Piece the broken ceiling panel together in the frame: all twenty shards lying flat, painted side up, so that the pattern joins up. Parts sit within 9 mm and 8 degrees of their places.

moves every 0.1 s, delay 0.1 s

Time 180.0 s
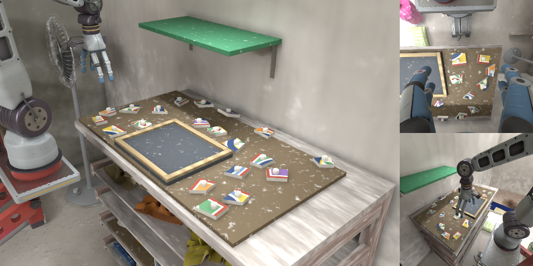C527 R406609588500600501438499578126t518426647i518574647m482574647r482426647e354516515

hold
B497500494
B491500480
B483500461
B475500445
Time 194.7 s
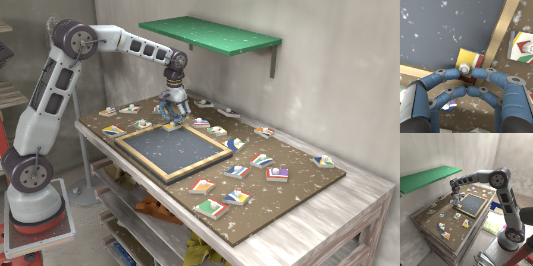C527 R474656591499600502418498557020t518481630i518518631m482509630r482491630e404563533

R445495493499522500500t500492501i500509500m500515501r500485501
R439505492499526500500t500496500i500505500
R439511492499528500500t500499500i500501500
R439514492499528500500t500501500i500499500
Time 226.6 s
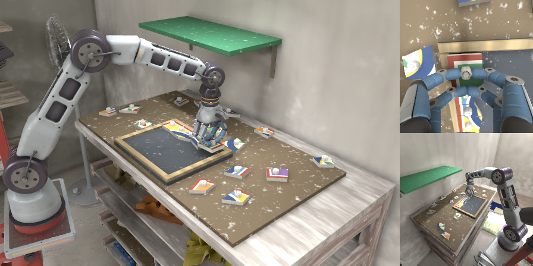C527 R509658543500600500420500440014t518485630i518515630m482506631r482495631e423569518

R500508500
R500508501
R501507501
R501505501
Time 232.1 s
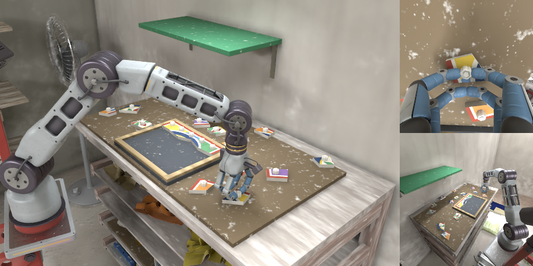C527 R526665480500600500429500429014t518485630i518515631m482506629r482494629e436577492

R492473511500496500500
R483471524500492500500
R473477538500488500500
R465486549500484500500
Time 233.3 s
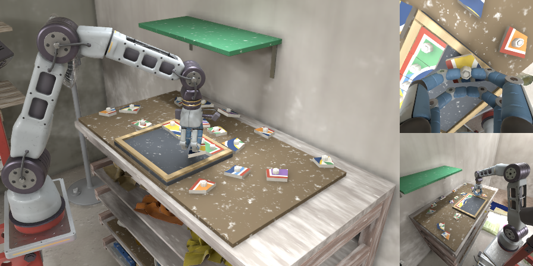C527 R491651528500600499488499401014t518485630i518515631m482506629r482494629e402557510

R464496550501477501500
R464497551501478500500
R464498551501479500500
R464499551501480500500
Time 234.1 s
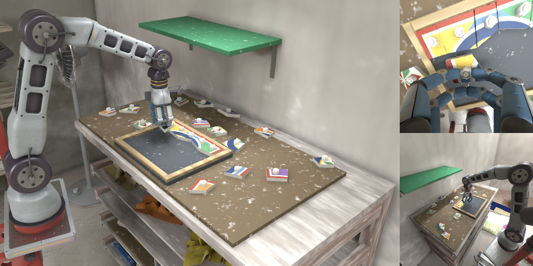C527 R463651568500600499543499410014t518485630i518515631m482506629r482494629e390555519

R490516515501496500500
R496511505501498500500
R499506501
hold
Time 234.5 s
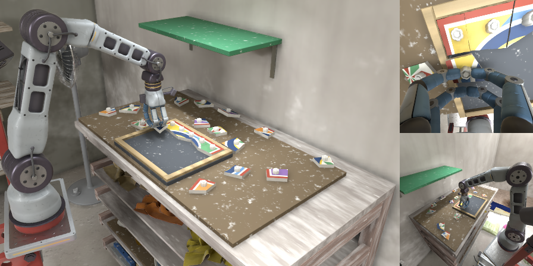C527 R459657574500600500548500412014t518485630i518515631m482506629r482494629e391556521

hold
hold
R500504501500503500500
R500508501500506500500
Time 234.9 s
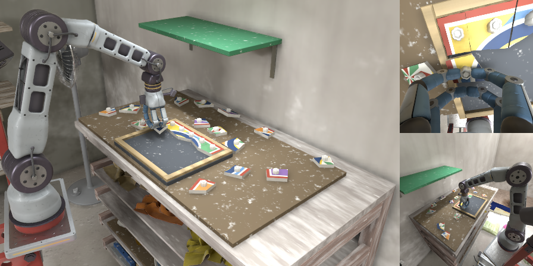C527 R459657574500600500547500412014t518485630i518515631m482506629r482494629e391556522

R500511502
R500509502
R500507503
R500505502
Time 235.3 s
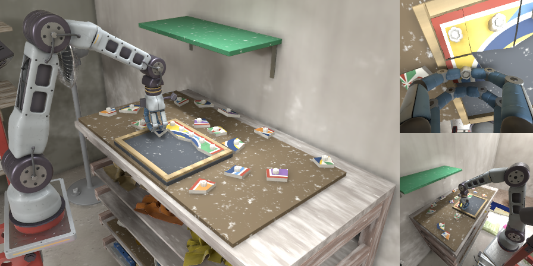C527 R459661575500600500543500410014t518485630i518515631m482506629r482494629e393556523

hold
hold
R500500500
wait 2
Rt500505497i500491496m500493496r500507496
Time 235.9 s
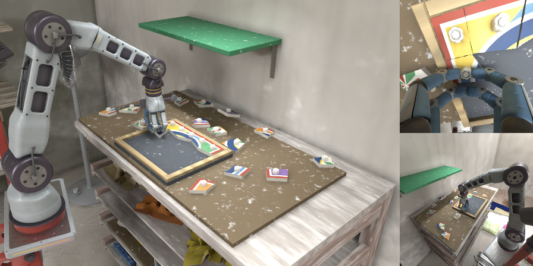C527 R459662575500600500543500410014t518485630i518515631m482506629r482494629e393556523

R500499500t500501500i500499500m500499500r500501500
Rt500499500i500501500m500501500r500499500
R500497500
R500493500t500499499i500500499m500501499r500499499
R501487501t500499499i500501499m500501499r500499499
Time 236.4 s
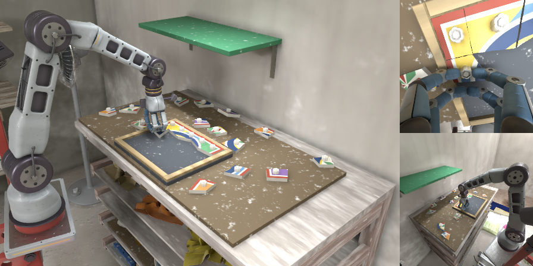C527 R459661575500600500543500410018t518483631i518517631m482507630r482493630e393556523

R507481510500499499500t500495500i500504500m500505500r500495500
R514478521501498497500t500492500i500508500m500512501r500488501
R522483536503495494500t500491501i500510500m500516501r500484501
R529490546505493491500i500507500m500513501r500487501
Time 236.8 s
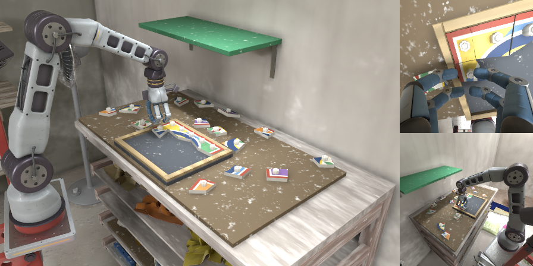C527 R464653583504600502546500411031t518476631i518523631m482517630r482483630e394557525

R533496553507491488500t500499501i500503500
R533499554509490487500t500501500i500499500
R533502554510489486500t500502499i500499500
R533504554511489486500m500501500
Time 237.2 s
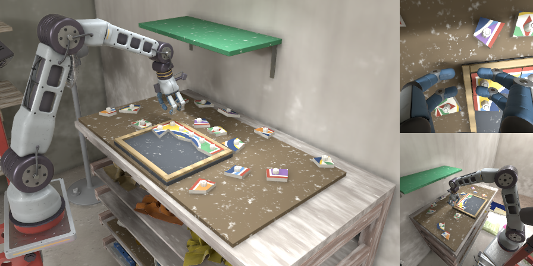C527 R478652605520597514558500418035t518474631i518525631m482524630r482476630e400562534

R533504554512488486500
R533504554512488486500
R533504553512488487500
R533504553513489488500
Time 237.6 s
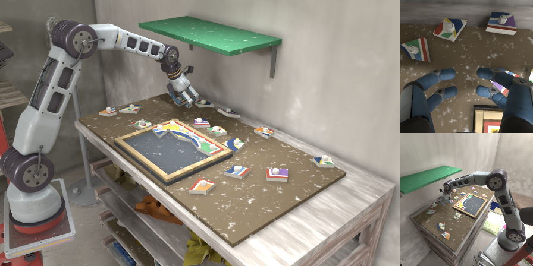C527 R491653627533589532570500429034t518475630i518525631m482525631r482475630e407568543

R533503553513490489500
R533502553512490490500
R530503547510492492500
R525505538508494494500
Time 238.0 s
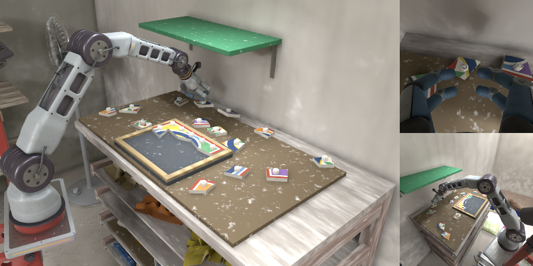C527 R505654648539578549579500439034t518475630i518525631m482525631r482475630e417579553

R516507525
R509509514503498498500
R503506506
hold
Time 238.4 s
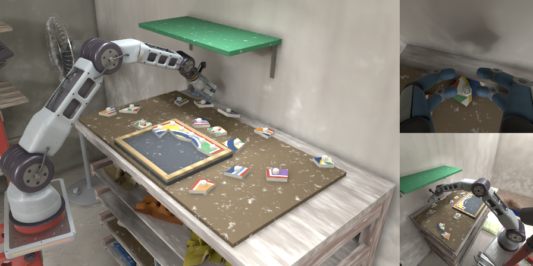C527 R509656655539574554581500441034t518475630i518525631m482525631r482475630e421584557

hold
hold
R500505499t500502500i500498500m500498500r500502500
R500510499t500505500i500495500m500495500r500505500
R500513499i500495500
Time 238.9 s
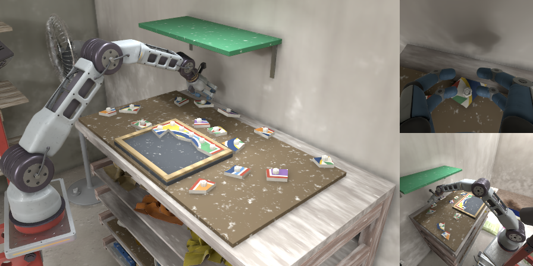C527 R509658655539574554581500441032t518476630i518525631m482524631r482476630e421585557

R500511499i500495500m500495500r500505500
R500509499t500502500i500495500m500495500r500505500
R500506500t500502500i500495500m500495500r500505500
R500503500t500503500i500495500m500495500r500505500
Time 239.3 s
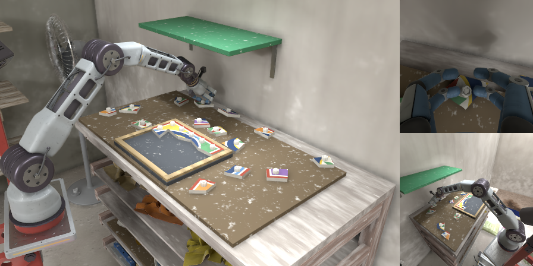C527 R509662655539574554581500441022t518480630i518518631m482518631r482482630e421585557

Rt500503500i500495500m500495500r500502500
Rt500504500i500495500m500501500r500499500
Rt500504500i500495500m500501500
Rt500504500i500495500
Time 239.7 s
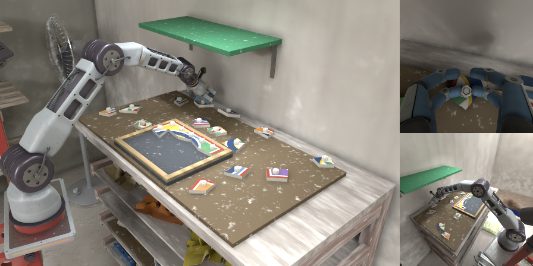C527 R509662655539574554581500441012t518484630i518513631m482516631r482483631e421585557

Rt500504500i500495500
Rt500504500i500495500
Ri500495499
Rt500503500
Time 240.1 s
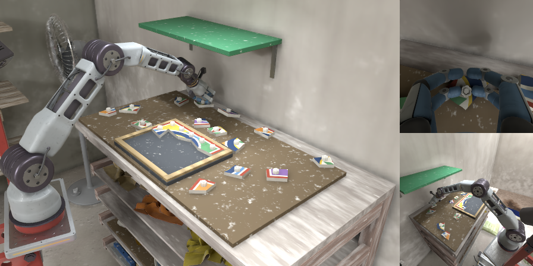C527 R509662655539574554581500441002t518489630i518507631m482517630r482483630e421585557

Rt500503500i500498500
Rt500503500
Rt500504500
hold
Rt500500498i500497498m500498499r500502499
Rt500500498i500495497m500497499r500503499
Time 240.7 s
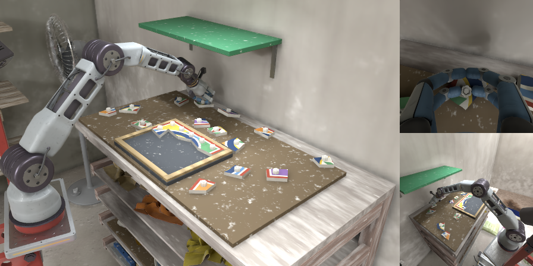C527 R509662655539574554581500441000t518492630i518505630m482516630r482483630e421585557

Rt500501498m500496499r500504499
hold
R500498500
R500493500
R497484498500498500500
R490475492500494500500
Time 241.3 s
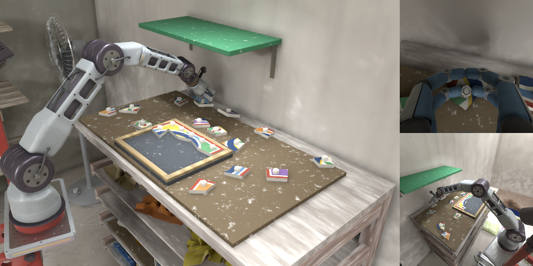C527 R509659655539574554581500442000t518492630i518504630m482516631r482484630e421585557

R481472483500488500500
R470477473500481500500
R464484466500475501500
R462490461500470501500t500501499
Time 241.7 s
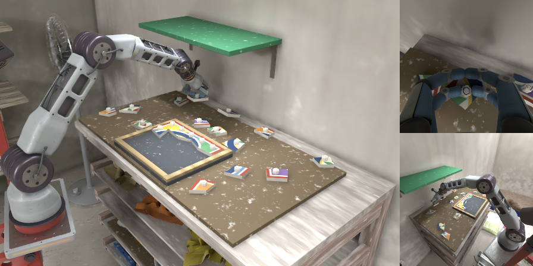C527 R498650645525574562593500462000t518492630i518504630m482516631r482484630e415574546

R464493459500467501500i500497498
R466495457500466501500
R469495456500465501500
R473496454500465501500
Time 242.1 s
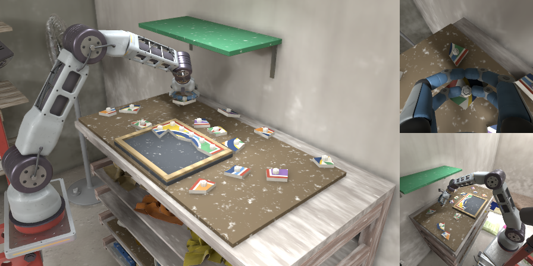C527 R483648629496574567600499507000t518491630i518504630m482516631r482484630e414568536

R475496453500465501500
R478496452500465501500
R481495450499464501500
R485496448499465501500
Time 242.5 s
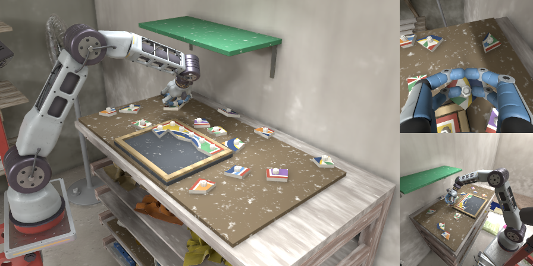C527 R473646609466574558585499552000t518491630i518504630m482516631r482484631e417568530

R488498447499466501500i500498499
R491500445499466501500
R494502444499467501500
R498504443499469501500
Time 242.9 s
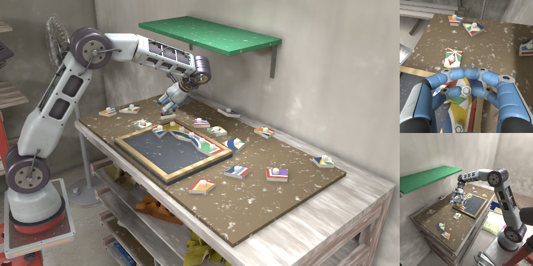C527 R468645587444574536553499585000t518491630i518504630m482516631r482484631e421570527

R500509445499472501500
R502514453499477500500
R503517464499483500500
R502516479498490500500
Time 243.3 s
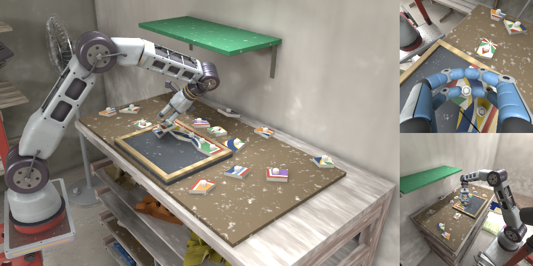C527 R467650568435574517524499597000t518491630i518504630m482516631r482484631e425572525

R501513490
hold
hold
hold
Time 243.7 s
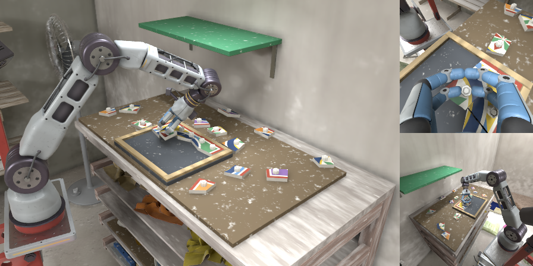C527 R467653565434574513520500598000t518491630i518504630m482516631r482484631e427573525

R501501500500499500500t500501499
R501505500500498502500
R501509500500497503500
R500511501
R500509502
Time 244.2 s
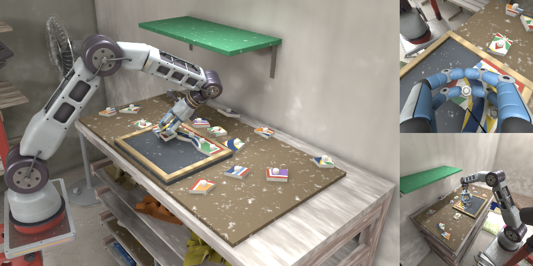C527 R468656565432573512517500598000t518491630i518504630m482516631r482484631e429575526

R500507503
R500505502
R500503501
hold
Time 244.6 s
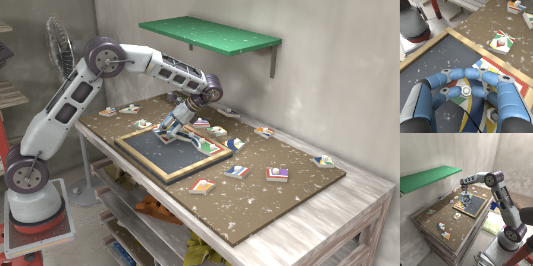C527 R468658566432573511517500599000t518491630i518504630m482516630r482484630e430576527

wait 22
R500500500t500498500i500503499m500500499r500501499
R500499500t500489502i500513501m500505500r500496500
R500498500t500484500i500520500m500509500r500492500
R500494500t500486500i500518500m500509500r500492500
R499490502i500511500m500506500
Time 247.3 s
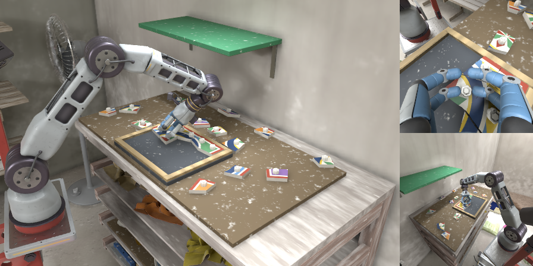C527 R468658566432573511517501599023t518479631i518518630m482521630r482479630e430576527

R493490509500502496500t500498500m500502500
R487492518498504490500
R482493524496507481500
R481495526494510474500
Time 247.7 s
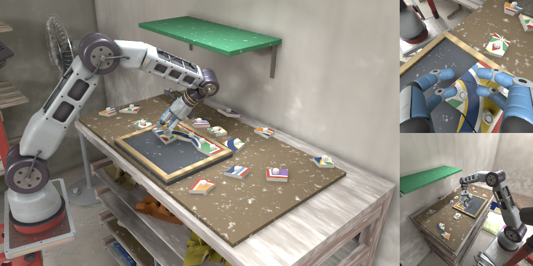C527 R465654571439578512521501598034t518475631i518525630m482525630r482475630e420569527

R480495525492512469500
R480496525490512468500
R480496524488512468500
R481498523487512469500
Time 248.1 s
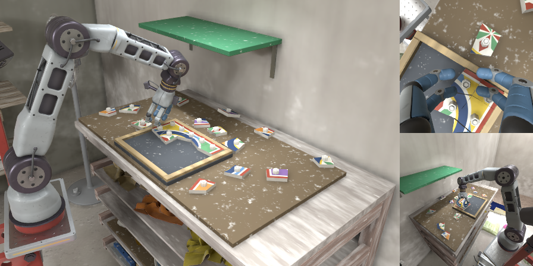C527 R458653581478597508537501593034t518475631i518525630m482525630r482475630e397558525

R480500524486512470500
R480502525485512472500
R481506523487511475500
R485511519489509480500
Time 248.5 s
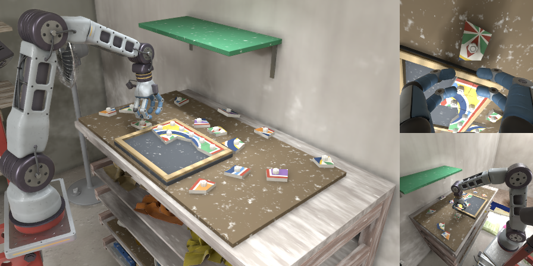C527 R451654590518598488552501586034t518475631i518525630m482525630r482475630e386557530

R490513511493505488500
R496512505497502495500
R499507500499501499500
hold
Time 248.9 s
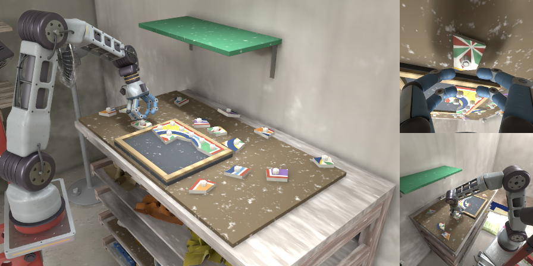C527 R448658594531593479557500582034t518475631i518525630m482525630r482475630e386558535

hold
R500500500
hold
R500503500t500506500i500497500m500497500r500503500
R500507500t500507500i500495500m500495500r500505500
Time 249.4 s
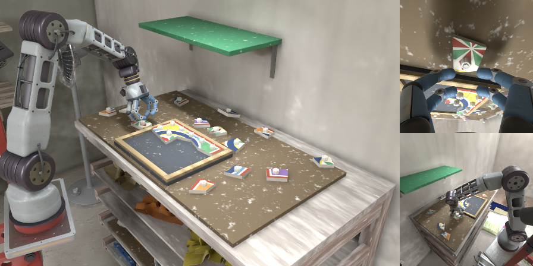C527 R448659594530593478557500582034t518475631i518525630m482525630r482475630e386558536

R501511500
R501512500i500495500m500495500r500505500
R500511500t500501500i500495500m500495500r500505500
R500507500t500501500i500495500m500495500r500505500
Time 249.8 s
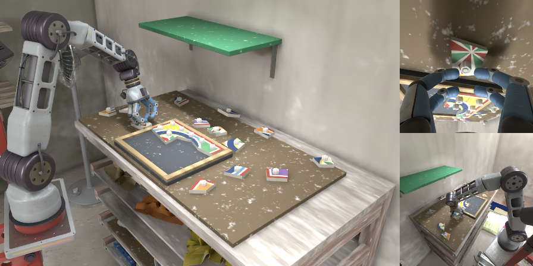C527 R448663594530593478558500582022t518482631i518519630m482519630r482480630e387559537

R500504500t500502500i500495500m500495500r500505500
Rt500503500i500495500m500495500r500505500
Rt500499500i500501500m500495500r500505500
Ri500501500m500495500r500505500
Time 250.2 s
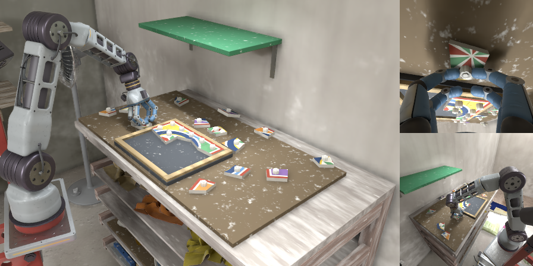C527 R448664594530593478558500582016t518483631i518515631m482514630r482486631e387559538

Rm500495500r500505500
Rm500495500r500505500
Rm500495500r500505500
Rm500495500r500505500
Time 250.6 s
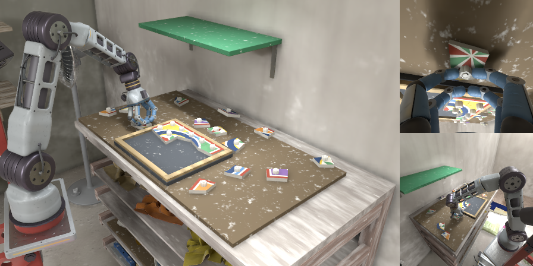C527 R448664594530593478558500582019t518481631i518516631m482508630r482492631e387559538

Rt500505499i500495498m500497498r500504498
Rt500508497i500491496m500494495r500506495
Rr500506495
Rt500507497i500491496m500493496r500507496
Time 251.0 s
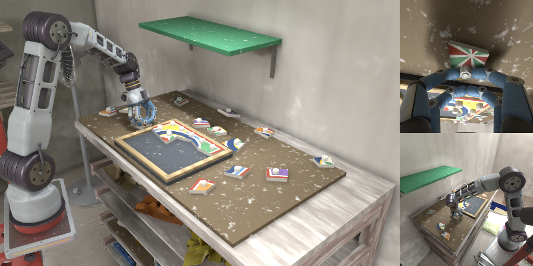C527 R448664594530593478558500582015t518484630i518515630m482506630r482494630e387559538

hold
R500499500
R500496500i500490496m500493496r500507496
R500491499m500492496r500508496
R502482498500498500500i500489495r500508495
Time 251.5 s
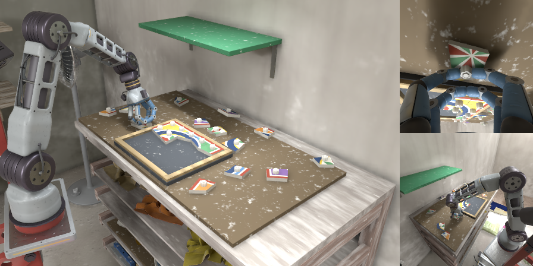C527 R448663594530593478557500582014t518484631i518515631m482506630r482494630e387559537

R504475496500494500500t500507496
R510472491500487500500t500508496i500488494m500491495r500509494
R516474486500480500500t500509495i500487493m500489493r500511493
R521480481500476500500i500485492m500488492r500512492
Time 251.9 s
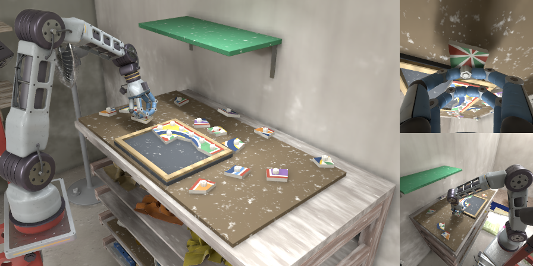C527 R452653591534593484543500590014t518485631i518515631m482506630r482494630e384556529

R523486479500474500500t500511494i500484491m500487491r500513491
R523491479500473500500i500483491m500486491r500514491
R522494479500473500500
R521496480500473500500
